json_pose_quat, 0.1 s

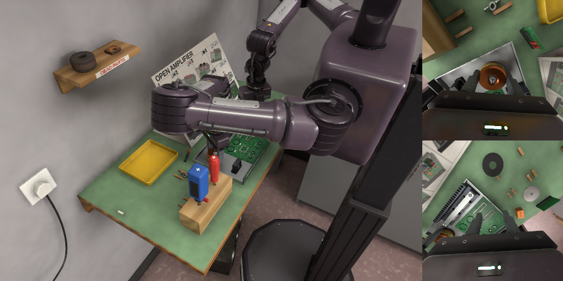R 356 -120 92, 0 0 -100, -65 -76 0, 47. L 397 94 35, 0 0 -100, 86 -51 0, 58. Base. Camera 33 731 804, 37 -62 -69, -86 -51 -1
{"right": {"position": [0.356, -0.120, 0.092], "rotation": [0.002, -0.938, 0.346, 0.000], "gripper": 0.047}, "left": {"position": [0.397, 0.094, 0.035], "rotation": [0.001, -0.870, -0.492, 0.001], "gripper": 0.058}, "base": [0.000, 0.000, 0.000]}

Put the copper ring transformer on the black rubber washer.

{"right": {"position": [0.356, -0.121, 0.092]}, "left": {"position": [0.397, 0.094, 0.030], "rotation": [0.000, -0.870, -0.493, 0.001], "gripper": 0.048}}
